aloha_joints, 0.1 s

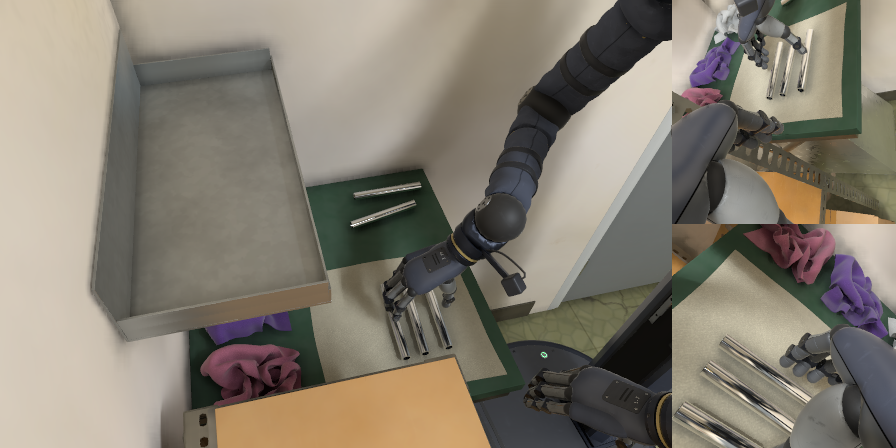R joints 7 24 -45 108 -8 -73 54, 444 -112 48, 0 -1 -100, 100 -6 0, 78, tips 15 0 125, 21 94 126, 4 93 126, -12 94 122, -28 94 107. L joints 49 66 -89 130 47 -37 9, 340 152 143, 0 0 -100, -45 89 0, 96, tips 15 12 123, 21 -106 124, 4 -106 125, -13 -107 122, -28 -104 102. Torso joints 915. Camera 713 286 818, -18 -62 -76, -96 28 -1
[0.851, 1.160, -1.547, 2.268, 0.816, -0.646, 0.164, 1.00, 0.015, 0.012, 0.123, 0.021, -0.106, 0.124, 0.004, -0.106, 0.125, -0.013, -0.107, 0.122, -0.028, -0.104, 0.102, 0.128, 0.411, -0.780, 1.877, -0.134, -1.268, 0.945, 0.81, 0.015, 0.000, 0.125, 0.021, 0.094, 0.126, 0.004, 0.093, 0.126, -0.012, 0.094, 0.122, -0.028, 0.094, 0.107, 0.915]

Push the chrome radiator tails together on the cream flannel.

[0.851, 1.160, -1.547, 2.268, 0.816, -0.646, 0.164, 1.00, 0.015, 0.012, 0.123, 0.021, -0.106, 0.124, 0.004, -0.106, 0.125, -0.013, -0.107, 0.122, -0.028, -0.104, 0.102, 0.134, 0.407, -0.778, 1.869, -0.131, -1.266, 0.942, 1.00, 0.015, -0.011, 0.123, 0.021, 0.103, 0.125, 0.004, 0.105, 0.125, -0.012, 0.104, 0.122, -0.028, 0.102, 0.103, 0.915]
